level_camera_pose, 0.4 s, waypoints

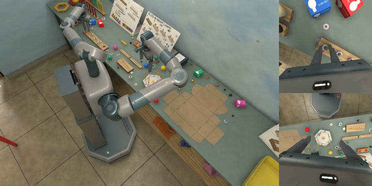R 54 1067 905, 0 100 0, -43 0 90, 128. L -548 1317 1591, 0 100 0, 98 0 -18, 29. Base. Camera 1364, 1 85 52, 100 -1 0
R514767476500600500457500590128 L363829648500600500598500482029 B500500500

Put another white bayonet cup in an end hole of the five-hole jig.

L363830648500600500578500438000
